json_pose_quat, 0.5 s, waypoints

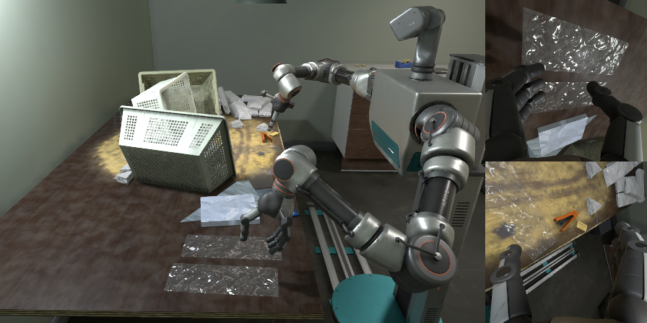R 460 -498 929, 21 -66 -72, -26 -75 61, 126, tips 0 -75 145, 23 74 147, 0 74 147, -23 74 147. L 552 366 857, 37 4 -93, 92 12 38, 59, tips 0 39 145, 23 -38 146, 0 -38 146, -23 -37 146. Base. Camera 588 1153 1429, 1 -91 -41, -100 -1 1
{"right": {"position": [0.460, -0.498, 0.929], "rotation": [0.342, 0.924, -0.084, 0.147], "gripper": 0.126, "thumb": [0.000, -0.075, 0.145], "index": [0.023, 0.074, 0.147], "middle": [0.000, 0.074, 0.147], "ring": [-0.023, 0.074, 0.147]}, "left": {"position": [0.552, 0.366, 0.857], "rotation": [0.128, 0.649, 0.736, 0.143], "gripper": 0.059, "thumb": [0.000, 0.039, 0.145], "index": [0.023, -0.038, 0.146], "middle": [0.000, -0.038, 0.146], "ring": [-0.023, -0.037, 0.146]}, "base": [0.000, 0.000, 0.000]}

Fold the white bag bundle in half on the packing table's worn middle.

{"right": {"position": [0.460, -0.497, 0.929]}, "left": {"position": [0.550, 0.366, 0.857], "gripper": 0.060, "thumb": [0.000, 0.040, 0.145], "index": [0.023, -0.039, 0.146], "middle": [0.000, -0.039, 0.146], "ring": [-0.023, -0.039, 0.146]}, "base": [0.000, -0.152, -0.001]}
